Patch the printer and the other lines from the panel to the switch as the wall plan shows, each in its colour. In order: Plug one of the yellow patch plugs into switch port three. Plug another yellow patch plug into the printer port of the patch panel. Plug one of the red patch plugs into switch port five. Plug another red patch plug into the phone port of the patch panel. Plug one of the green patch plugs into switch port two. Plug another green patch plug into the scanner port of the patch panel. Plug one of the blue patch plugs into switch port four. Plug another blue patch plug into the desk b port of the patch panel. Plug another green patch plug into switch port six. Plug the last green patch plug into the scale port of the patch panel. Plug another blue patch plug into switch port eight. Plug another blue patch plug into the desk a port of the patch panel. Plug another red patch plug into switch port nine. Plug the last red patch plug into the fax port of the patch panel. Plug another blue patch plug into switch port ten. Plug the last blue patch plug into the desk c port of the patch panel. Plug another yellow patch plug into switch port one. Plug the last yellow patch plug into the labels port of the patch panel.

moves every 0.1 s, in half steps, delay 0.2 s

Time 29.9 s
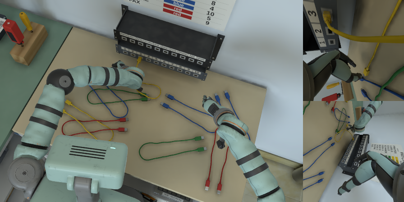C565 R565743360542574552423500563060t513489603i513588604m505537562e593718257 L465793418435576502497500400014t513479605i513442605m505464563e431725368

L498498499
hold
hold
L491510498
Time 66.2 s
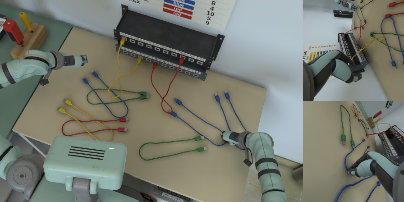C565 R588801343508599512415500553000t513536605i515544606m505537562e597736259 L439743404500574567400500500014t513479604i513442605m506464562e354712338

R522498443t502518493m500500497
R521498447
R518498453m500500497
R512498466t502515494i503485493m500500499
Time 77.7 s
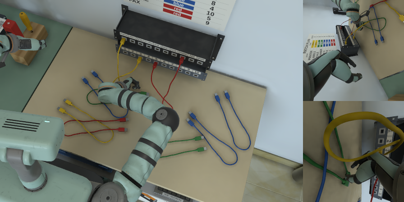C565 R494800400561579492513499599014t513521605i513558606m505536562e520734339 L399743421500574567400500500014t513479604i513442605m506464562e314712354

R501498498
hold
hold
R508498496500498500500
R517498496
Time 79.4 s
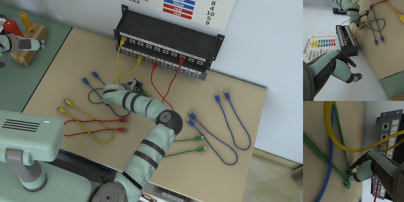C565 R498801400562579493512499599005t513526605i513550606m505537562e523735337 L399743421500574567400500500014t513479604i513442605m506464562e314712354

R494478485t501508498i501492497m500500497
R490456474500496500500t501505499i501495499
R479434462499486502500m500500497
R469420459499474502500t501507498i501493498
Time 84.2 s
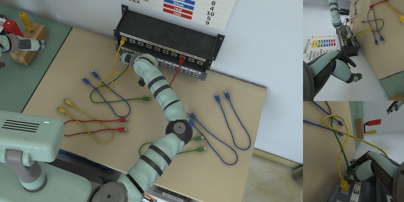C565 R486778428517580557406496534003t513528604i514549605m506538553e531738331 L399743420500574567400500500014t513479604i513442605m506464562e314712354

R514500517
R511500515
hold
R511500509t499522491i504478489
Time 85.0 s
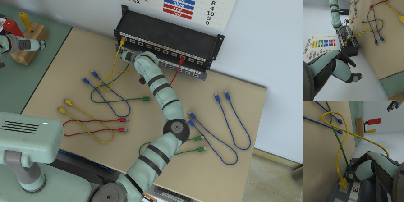C565 R487777430517580557406496534003t517528604i514549605m506538553e529739333 L398743420500574567400500500014t513479604i513442605m506464562e314712355

R500502497t499499500i499501500e500492500
R498502493t500499500i499501500
R496500489t500498500i499502500
R496494483t500498500i499502500
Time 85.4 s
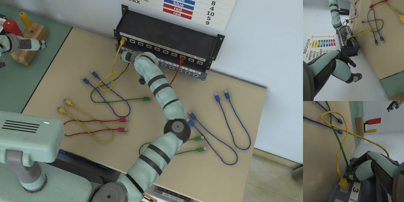C565 R486778430517580557406496534005t517527604i514551606m506538553e530738332 L399743421500574567400500500014t513479604i513442605m506464562e314712355

R493480476t499494500i499507500m500499503
R492468472t498495500i500506500m500499504
R493466471t497497500i499504500
R495468472m500500505
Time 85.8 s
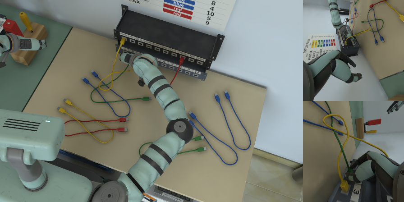C565 R485777428518580557406496534009t516524604i513554606m506537554e532736330 L399743421500574567400500500014t513479604i513442605m506464562e314712354

R493470468498504499500m500500505
R490472458497510497500
R486466439497520495500
R485466418498532493500m500500501
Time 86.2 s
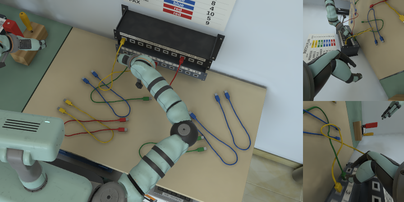C565 R484771422518580557406496535014t514520604i513558606m506536559e534730327 L399743420500574567400500500014t513479604i513442605m506464562e314712354

R489482403502542494500
R498502399505550494500
R507522404508554494500
R513538415506556492500
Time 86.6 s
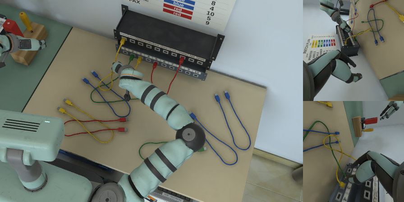C565 R482765405535579551417500556014t513521604i512558606m506536562e538719319 L399743420500574567400500500014t513479604i513442605m506464562e314712354

R520550431505556491500
R526558446506556489500
R530562470505554488500
R534564497502554488500e450524560
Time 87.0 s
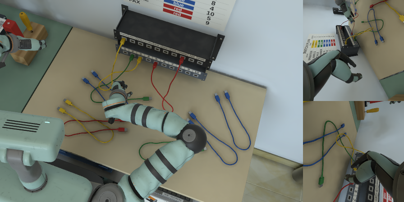C565 R484771387554575538443500582014t513521604i512558606m506536562e537718320 L399743420500574567400500500014t513479604i513442605m506464562e314712354

R538562526500548490500e453530554
R539552547502536491500e462538543
R531538547499522494500
R522524536500512497500
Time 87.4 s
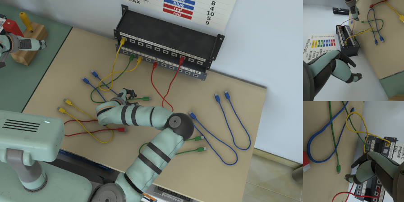C565 R493787384571569512484499599014t513521604i512558606m506536562e528723331 L399743421500574567400500500014t513479604i513442605m506464562e314712354

R510510519
R503502503
R501498498
hold
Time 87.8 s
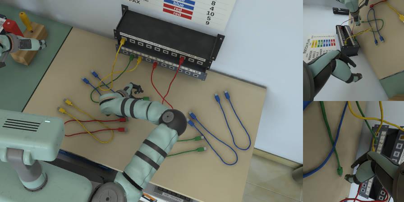C565 R498793393574567504495499600014t513521604i512558606m506536562e525728335 L399743421500574567400500500014t513479604i513442605m506464562e314712354

R503500497
R507512498
R511522499
R513526497
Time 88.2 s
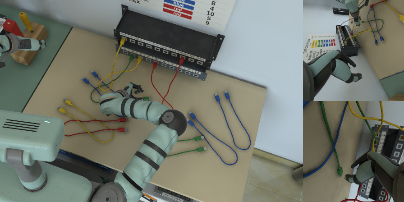C565 R498793393574567504495499600014t513521604i512558606m506536562e525728335 L399743420500574567400500500014t513479604i513442605m506464562e314712354

R513526497t499502500i500496499
R510522498t500504501i501494500
R504514498t500504500
R500506497t500504500i501495500
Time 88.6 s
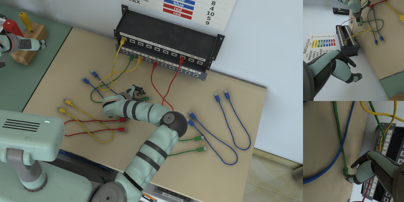C565 R501799393574567504495500600014t513521604i512557605m506536562e526732335 L399743421500574567400500500014t513479604i513442605m506464562e314712354

Rt500505500i501494500
Ri500495500
R501494496t500501500i500499500
R497478487t500505498i500494498
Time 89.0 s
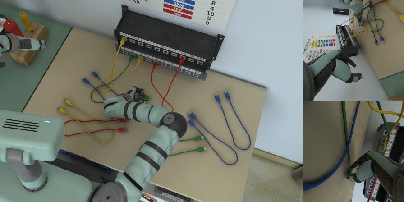C565 R501802393574567504495499600006t513525605i513551606m506536562e526734335 L399743421500574567400500500014t513479604i513442605m506464562e314712354

R492454478t500509497i501491496m500500497
R487424471500490500500t500505498i501495498
R485402472499476502500t501506498i501494498e526438462
R489396485499462502500t501507498i501493498m500500497e537438445
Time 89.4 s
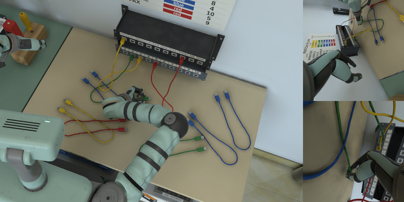C565 R500797391574567504495499600005t513526604i513549606m506536561e527731334 L399743421500574567400500500014t513479604i513442605m506464562e314712354

R493396502499450502500t501509498i501492497
R499402517497446503500t501510497i502490496m500500497
R503410531497446503500t501511497i502489496m500500497
R506418544499444504500
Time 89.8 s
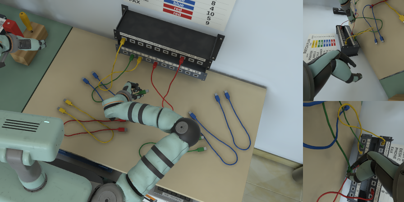C565 R497775389570568524467500595004t513526604i513549605m506537557e535718322 L399743420500574567400500500014t513479604i513442605m506464562e314712354

R509428552499444504500m500500498
R511440559499442502500m500501498
R513452560499442502500
R517468561500448503500
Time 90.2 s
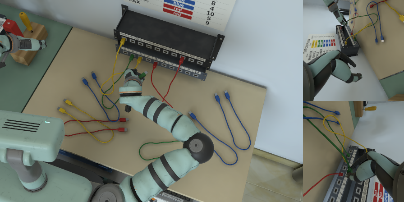C565 R497758399553570548432501573004t513526604i514549605m506537555e542714310 L399743420500574567400500500014t513479604i513442605m506464562e314712354

R518482559502454504500
R516496550502468504500
R513506537502482501500
R507504516
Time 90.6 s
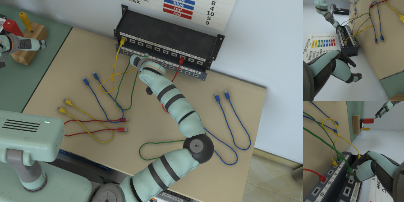C565 R499752413529572563409501541004t513526604i514549605m506538553e542716312 L399743420500574567400500500014t513479604i513442605m506464562e314712354

R502498501
R500496497502500501500t500509497i501491497
Rt500506498i500495498
Rt500504499i500496499m500500501
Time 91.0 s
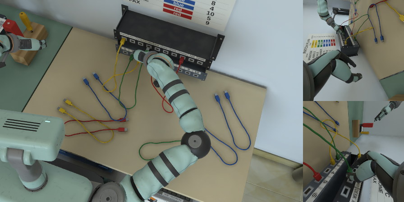C565 R501753418524572566406500534004t513526604i514549605m506538553e541721315 L399743421500574567400500500014t513479604i513442605m506464562e314712354

Ri501496499
Rm500500502
hold
hold
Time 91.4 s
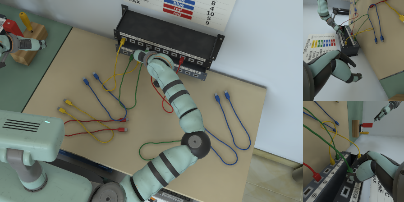C565 R501753418523572566406500533005t513526604i513550605m506538553e541721315 L399743420500574567400500500014t513479604i513442605m506464562e314712354

hold
hold
hold
R501496498492500506500
R501494498484500513500
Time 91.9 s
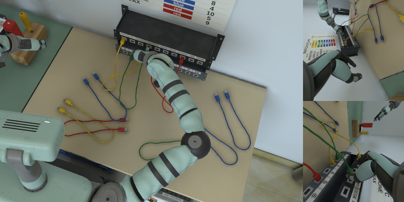C565 R501753418523572566406500533005t512526604i514550605m506538555e541721315 L399743420500574567400500500014t513479604i513442605m506464562e314712354

R500494500481502513500
R500494500483502512500
R501494498491500508500
R500496497
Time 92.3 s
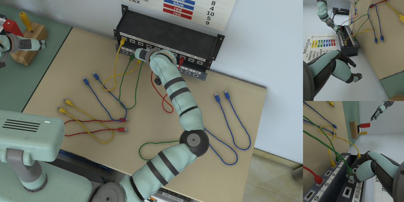C565 R501753418519578560406496534005t512526604i514550605m506538555e540722318 L399743420500574567400500500014t513479604i513442605m506464562e314712354

hold
hold
hold
hold
R502498501496502502500
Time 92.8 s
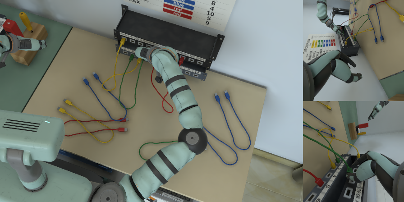C565 R501753418515582555406494534005t512526604i514550605m506538555e539722319 L399743420500574567400500500014t513479604i513442605m506464562e314712354

R502498504492504506500
R503496505
R503496505
R502498504t501505499
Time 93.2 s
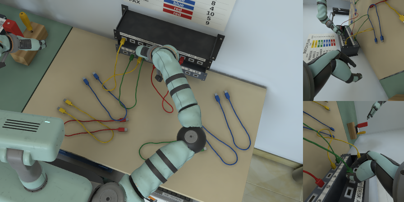C565 R501753419514585551407493536005t512526604i514550605m506538555e538722320 L399743420500574567400500500014t513479604i513442605m506464562e314712354

R502498504
R503496505e491498511
R503496505
R503496503
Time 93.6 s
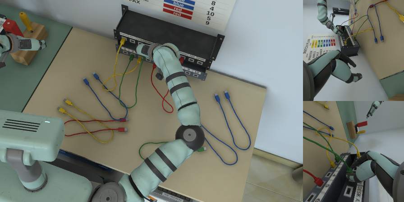C565 R502753421514585551407493536005t513526604i514550605m506538555e537723321 L399743420500574567400500500014t513479604i513442605m506464562e314712354

R502498501t500506498i500494498
Rt500507498i500492497m500500499
Rt500508498i501491497
Rt500509498i502490497m500500498
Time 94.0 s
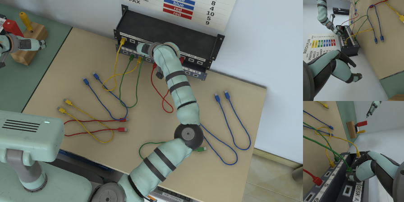C565 R502753422514585551407493536005t514527604i513550605m506538555e536722322 L399743420500574567400500500014t513479604i513442605m506464562e314712354

Rt500510497i502489496
Rt501518494i503482493
R503498500t502527488i505473486
R504498501t502529486i505472484
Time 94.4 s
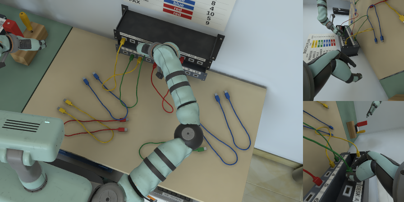C565 R502753422514585551407493536004t514527604i514549605m506538553e536722322 L399743420500574567400500500014t513479604i513442605m506464562e314712354

R504498501t503530486i506471484
R506498502
R506498505t502528486
R508498506t502527487i506473485
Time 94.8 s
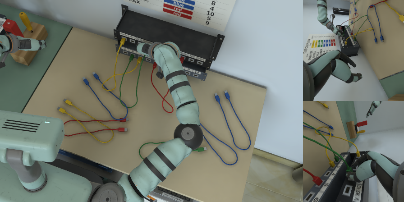C565 R502753422514585551407493536003t514528604i514549605m506538553e536722322 L399743420500574567400500500014t513479604i513442605m506464562e314712354

R509498508t501525489i505474487
R511498509t501524489i505475487
R513500513t501523490i505475488
R513502516t500522491i504476489
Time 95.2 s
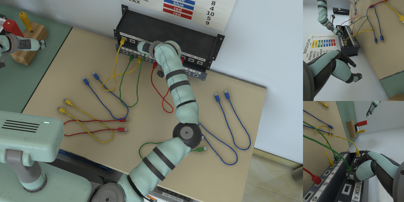C565 R503752423513585551407493536003t514528604i513549605m506538553e536723324 L399743420500574567400500500014t513479604i513442605m506464562e314712354

R513502519
R513502516t499522491i504477489
Rt500521491
Rt499521491
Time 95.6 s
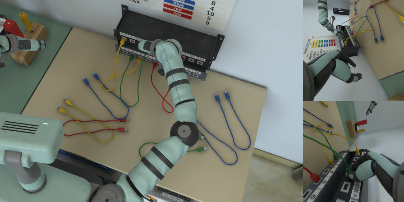C565 R504752425513585551407493536003t516528604i514550606m506538553e534724326 L399743420500574567400500500014t513479604i513442605m506464562e314712355

hold
Rt499522491i505476488
R506502508500502500500t499513496i502486495 L507502495500496500500
R502502504t500501500i500499500 L511508483502490501500
R500502500t500499500i500501500 L526518472503482503500
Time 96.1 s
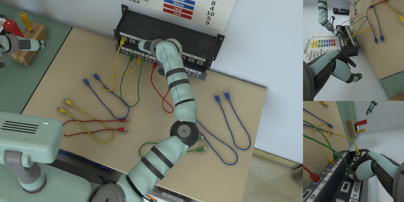C565 R504752425513585551407493536003t517528604i513550605m506538553e534724326 L399743420500574567400500499014t513479604i513442605m506464562e314712355

R498502496t500499500i500502500 L548534467503474503500
R496500489t500499500i500502500 L568548465506468502500
R497496485t500499500i500503500 L582558467507468501500
R495488481t499495500i500506500m500499502 L588564472506470499500
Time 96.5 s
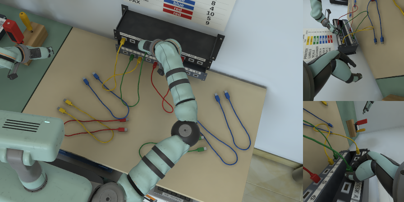C565 R503753425514585551407493537007t517525604i513551606m506538553e534724325 L406750415487573567401498483014t513479604i513442605m506464562e317711358

R492476475t497495500m500500504 L586572478506470499500
R493466474m499498506 L582578482506470499500e644514570
R493466474t497499500m499499506 L577584486504472501500e647524554
R495472475503500497500m499500505 L566590489503474503500
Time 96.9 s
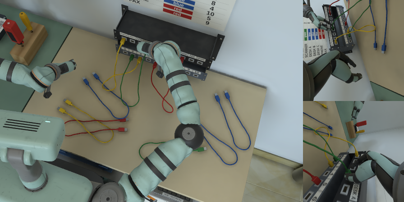C565 R502750421514585551407493537013t515521605i513557606m506537556e536722322 L424765410471569566408499460014t513479604i513442605m506464562e341710376

R495486478509500492500m500500502 L552594491503476503500
R500494469517502486500m500500502 L536584494504482501500
R506496448522506479500m500500501e528476440 L518564497503490500500
R517494426520510483500m500501501 L505538497500496500500
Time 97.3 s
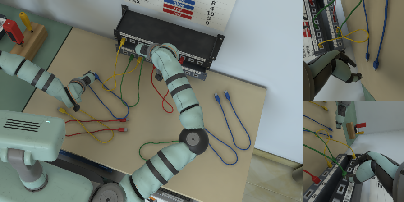C565 R502746416518581556407495537014t513521605i513558606m505536561e539718317 L438785408458567561417500444014t513479604i513442605m506464562e371718385

R532492407509516492500m500501501 L498516496500498500500
R549492400500520500500
R557492402496520502500 L498498499
R558492411496520502500
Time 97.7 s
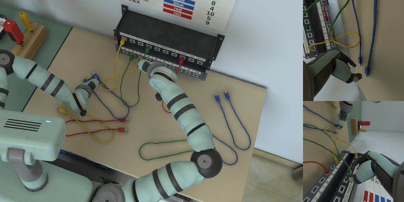C565 R508745399532572562411500546014t513521605i513558606m505537562e546713300 L440793407456566560419500441014t513479604i513442605m506464562e378725386

R556492419496522502500
R548492433494520501500
R534492453497514500500
R519494474497510500500
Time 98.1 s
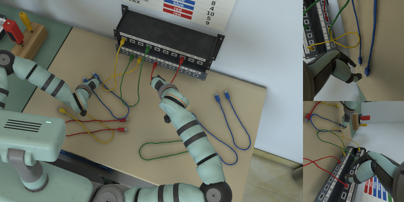C565 R520744382539573556418499558014t513521605i513558606m505537562e551714278 L440793407456566560419500441014t513479604i513442605m506464562e378725386

R506496489
hold
hold
R498496499
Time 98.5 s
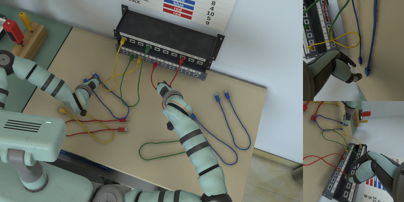C565 R525743375543574552423500564014t513521605i513558606m505537562e551715270 L440793408456566560419500441014t513479604i513442605m506464562e378725386

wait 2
R496496499 L496496499
hold
R496496499
L497498497
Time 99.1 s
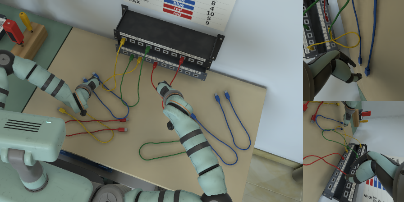C565 R525743375543574552423500564014t513521605i513558606m505537562e551715271 L440793408456566560419500441014t513479604i513442605m506464562e378725386

hold
L496498499
L492508504
L488522508
L487528513500502500500e495518503
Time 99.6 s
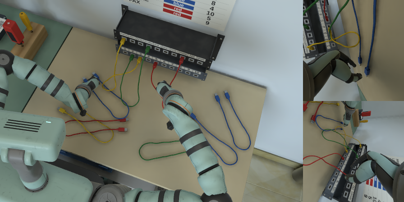C565 R525743375543574552423500564014t513521605i513558606m505537562e551715271 L439793408456566560419500441014t513479604i513442605m506464562e378725386

L488528511t500498500i500502500
L491522505t500495500i500504500
L494518501i500505500
Lt500496500i500505500
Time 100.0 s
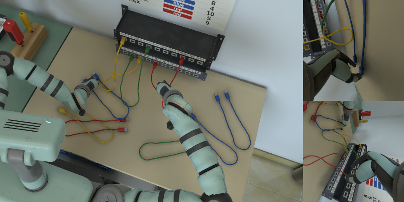C565 R525743375543574552423500564014t513521605i513558606m505537562e551714271 L437798410456566561419500441014t513479604i513442605m506464562e377728387

L498500499t500496500i500505500
Lt500496500i501505500
L497496497t500499500
L496480486t501496499i501504499
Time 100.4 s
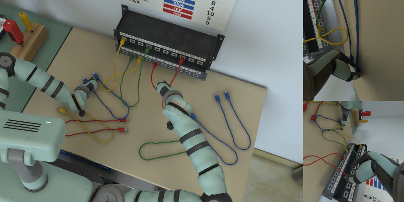C565 R525743375543574552423500564014t513521605i513558606m505537562e551714271 L437802411456566561419500441006t513474604i513448605m506464562e377730387

L499458470t501492497i501508497m500500498
L508432452498510499500t501491497i501508497m500500497
L518414440498522499500t501490497i501509497e493438486
L537410437498536499500t501490497i502510497m500500497
